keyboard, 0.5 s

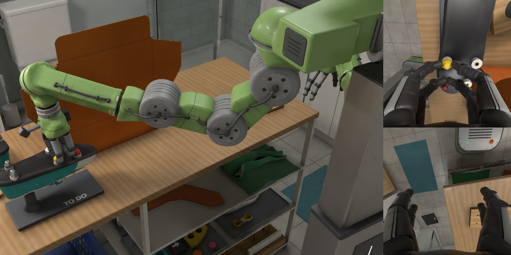R 518 869 1439, 0 100 0, -88 0 -47, 126, tips 18 -74 147, 18 74 147, -18 74 147, -18 -74 147. L -358 797 955, 5 100 4, -61 0 80, 13, tips 18 14 146, 18 -15 146, -18 -7 143, -18 5 143. Base. Camera 982, 1 59 81, 100 -1 0

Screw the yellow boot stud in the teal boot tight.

L> d3 r2 s11 e37 x2 thumb 0 9 4 index 0 -14 5 middle 0 -4 2 ring 0 5 2
